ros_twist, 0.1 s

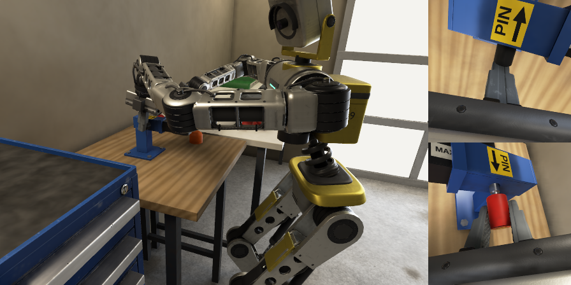R 476 -213 117, 66 52 -54, 72 -25 65, 25. L 511 -103 122, 17 -15 -97, -93 32 -21, 0. Base. Camera 282 782 426, -1 -93 -37, -100 0 4

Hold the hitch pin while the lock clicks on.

right_twist: {linear: {x: 0.010, y: 0.045, z: -0.006}, angular: {x: 0.00, y: 0.00, z: 0.00}}
right_gripper: {position: 0.000}
left_twist: {linear: {x: -0.010, y: -0.026, z: -0.002}, angular: {x: 0.00, y: 0.00, z: 0.00}}
left_gripper: {position: 0.000}
cmd_vel: {linear: {x: 0.000, y: 0.000}, angular: {z: 0.00}}
